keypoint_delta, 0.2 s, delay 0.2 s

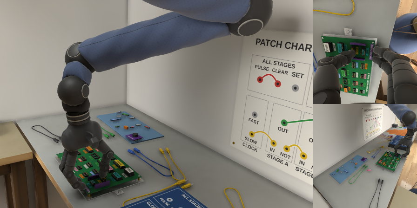R -171 461 753, 12 99 9, -81 15 -57, 48, tips 0 -38 177, 15 32 178, -15 33 178. Camera 507, 1 30 95, 100 -4 0

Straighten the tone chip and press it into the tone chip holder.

R528472519476509485483496489t500505499i500500500m500499500
